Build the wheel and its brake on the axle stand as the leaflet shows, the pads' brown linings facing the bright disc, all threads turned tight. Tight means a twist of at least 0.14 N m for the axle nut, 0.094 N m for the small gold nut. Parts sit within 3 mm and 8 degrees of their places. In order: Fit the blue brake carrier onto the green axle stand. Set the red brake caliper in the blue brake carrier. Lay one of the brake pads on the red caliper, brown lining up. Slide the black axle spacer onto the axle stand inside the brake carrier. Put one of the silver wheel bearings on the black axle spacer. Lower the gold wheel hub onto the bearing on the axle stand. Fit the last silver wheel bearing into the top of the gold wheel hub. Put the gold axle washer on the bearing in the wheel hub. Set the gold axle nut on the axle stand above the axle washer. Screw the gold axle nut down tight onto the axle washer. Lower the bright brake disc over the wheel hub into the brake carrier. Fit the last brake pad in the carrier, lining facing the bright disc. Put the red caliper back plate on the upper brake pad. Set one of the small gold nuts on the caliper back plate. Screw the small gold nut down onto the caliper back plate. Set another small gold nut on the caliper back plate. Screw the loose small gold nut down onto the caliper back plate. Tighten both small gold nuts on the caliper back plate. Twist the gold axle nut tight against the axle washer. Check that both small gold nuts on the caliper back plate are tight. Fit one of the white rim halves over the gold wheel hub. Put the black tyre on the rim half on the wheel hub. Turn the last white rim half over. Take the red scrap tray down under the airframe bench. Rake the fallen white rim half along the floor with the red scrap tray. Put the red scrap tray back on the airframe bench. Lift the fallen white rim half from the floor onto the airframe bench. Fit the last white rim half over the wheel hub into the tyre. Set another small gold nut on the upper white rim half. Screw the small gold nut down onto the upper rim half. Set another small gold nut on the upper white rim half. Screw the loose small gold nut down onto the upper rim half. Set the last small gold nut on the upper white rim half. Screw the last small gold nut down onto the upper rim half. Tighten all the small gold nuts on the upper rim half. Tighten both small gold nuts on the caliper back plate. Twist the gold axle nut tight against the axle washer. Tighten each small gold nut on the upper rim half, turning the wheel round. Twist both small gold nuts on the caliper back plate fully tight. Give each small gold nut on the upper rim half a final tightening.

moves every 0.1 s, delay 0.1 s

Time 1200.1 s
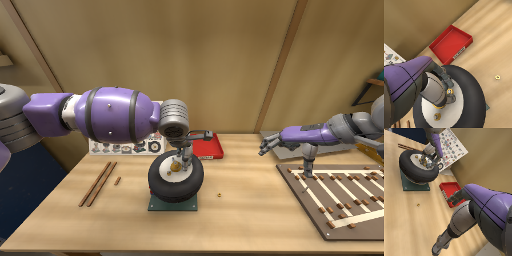C535 R568568314500600500429500571096t515488623i523606624m506606625r490540566e619558245 L496586327497597475489475404014t515468625i524439625m506438625r490460566e422522297 E500534

L500501499500504500500t500499500i500506500m500506500
L500501500499505500500i500506500m500506500
L500501500499508500500t500498500i500503500m500501500
L500501499500514500500t500492498i499502499m500502498r500500499
L501501498500530500500t500485495i499503498m500504497r500500497e491501496
